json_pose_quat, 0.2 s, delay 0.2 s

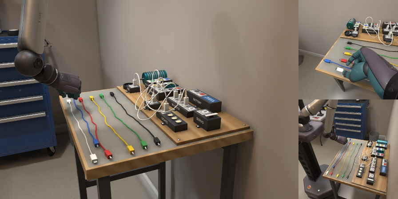R 367 162 866, 0 62 -79, 100 0 0, 8, tips 15 30 124, 15 63 125, 6 43 74, -10 40 66, -21 39 59. Base. Camera 265 -842 1190, 36 87 -34, 92 -39 -2
{"arm": {"position": [0.367, 0.162, 0.866], "rotation": [0.229, -0.668, -0.669, -0.231], "gripper": 0.008, "thumb": [0.015, 0.030, 0.124], "index": [0.015, 0.063, 0.125], "middle": [0.006, 0.043, 0.074], "ring": [-0.010, 0.040, 0.066], "little": [-0.021, 0.039, 0.059]}, "base": [0.000, 0.000, 0.000]}

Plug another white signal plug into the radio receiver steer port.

{"arm": {"position": [0.366, 0.165, 0.861]}}
